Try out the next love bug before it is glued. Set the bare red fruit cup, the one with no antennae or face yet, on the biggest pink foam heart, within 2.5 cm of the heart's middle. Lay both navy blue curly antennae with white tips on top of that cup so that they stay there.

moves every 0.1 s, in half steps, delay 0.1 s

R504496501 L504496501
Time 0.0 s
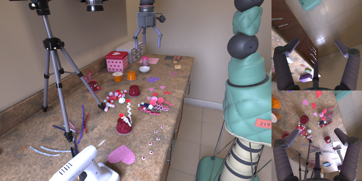C529 R509547436500600500593500463102e593460442 L601549312500600500593500463102e677469353

R500510506500508500500
R494530511500520500500
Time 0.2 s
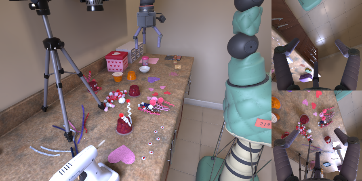C529 R509548436500600500593500463102e593460442 L602549312500600500593500463102e677469353

R488554517500532500500
R483570522500540500494
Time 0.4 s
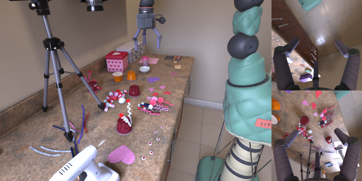C529 R508551437500600500590500456102e591460442 L602549312500600500593500463102e677469353

R481578526500544500500
R481580528499546502500
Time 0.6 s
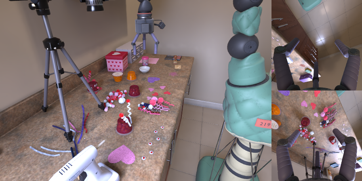C529 R507556438501600500586499448096e589461441 L602549312500600500593500463102e677469353

R481582528499548502500 L504498501
R481582528499548502492
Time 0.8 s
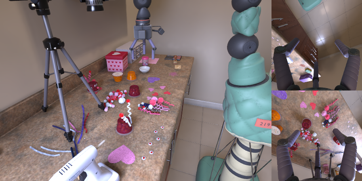C529 R505564440500600500576500435096e583463441 L601549312500600500593500463102e677469353

R481582528501548503500
R481582528502548501500
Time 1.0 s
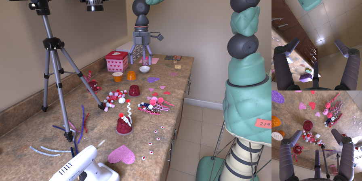C529 R504569442500600500570499428088e581465441 L602549312500600500593500463102e677469353

R479580527502548501500
R480580525500548500500
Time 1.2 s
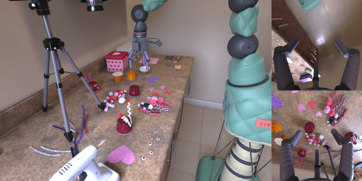C529 R502576444500600500560500420088e577467442 L602549312500600500593500463102e677469353

R479576527499548502500
R481574528499548502500
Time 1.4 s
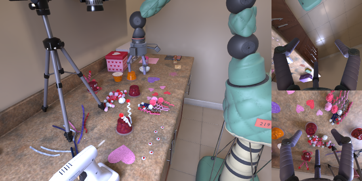C529 R499584446501600500546500411088e570471443 L602549312500600500593500463102e677469353

R478574531499538502500
R472576535
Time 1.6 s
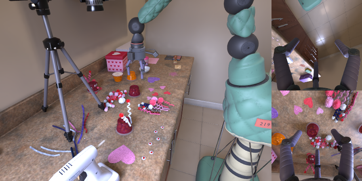C529 R498588448500600500537500407088e568473443 L602549312500600500593500463102e677469353

R470570537
R474560536
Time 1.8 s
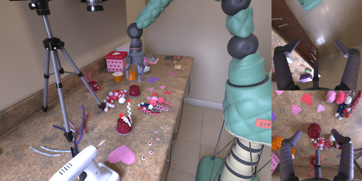C529 R495596451500600500531500405088e561478445 L602549312500600500593500463102e677469353

R481540526
hold
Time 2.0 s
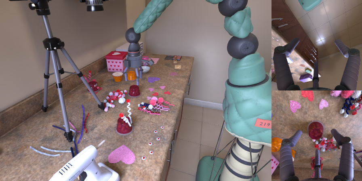C529 R493600453500600500530500405088e559480445 L601549312500600500593500463102e677469353

R498506508
hold
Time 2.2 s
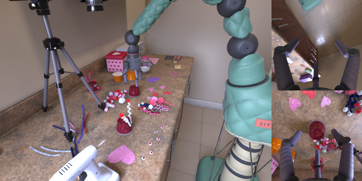C529 R492602454500600500530500405088e557482446 L602549312500600500593500463102e677469353

hold
hold
hold
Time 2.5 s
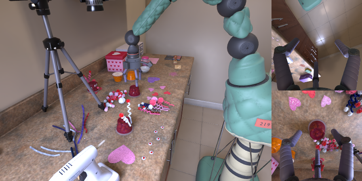C529 R492602455500600500530500405088e557482446 L602549311500600500593500463102e677469353

hold
R504494501
R506492502
hold
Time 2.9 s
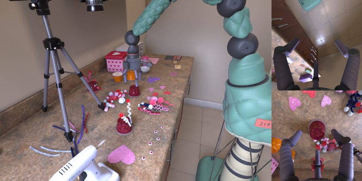C529 R492602455500600500530500405088e557482446 L602549312500600500593500463102e677469353

R504494501
hold
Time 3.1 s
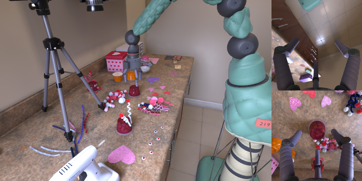C529 R493601455500600500530500405088e558482446 L602549312500600500593500463102e677469353

hold
R502514501
R502532501500502500492
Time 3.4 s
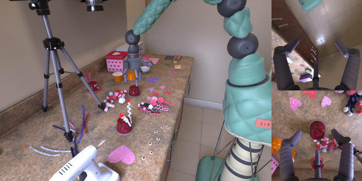C529 R493601455500600500530500405088e557482446 L602549312500600500593500463102e677469353

R501552498
R500558500
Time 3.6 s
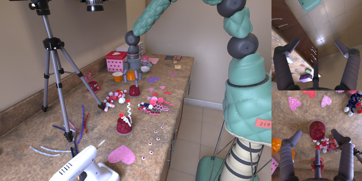C529 R493603455500600500530500405088e557483446 L602549312500600500593500463102e677469353

R500554500
R500542500
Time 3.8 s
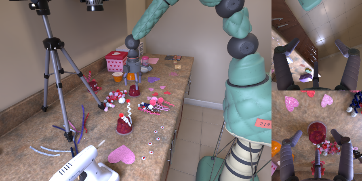C529 R492609454500600500530500404080e553487447 L601549312500600500593500463102e677469353

R502526501
hold
